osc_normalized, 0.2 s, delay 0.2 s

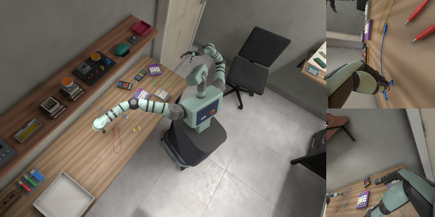R 439 -97 303, -27 92 -29, 94 18 -30, 81, tips 13 -10 103, 18 89 104, 3 90 105. L 452 674 38, 53 16 -84, -29 96 0, 0, tips 15 -35 106, 19 -42 105, 5 -38 106. Base. Camera -274 808 1533, 32 -35 -88, -57 -81 12

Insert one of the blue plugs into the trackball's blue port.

[0.000, 0.000, 0.000, 0.000, 0.000, 0.000, -1.00, 0.000, 0.000, 0.000, 0.000, 0.000, 0.000, 0.000, 0.000, 0.000, -0.015, 0.009, -0.018, -0.011, 0.013, -0.003, 1.00, -0.003, 0.050, 0.020, 0.006, -0.035, 0.018, 0.001, -0.034, 0.011, 0.000, 0.000, 0.000]
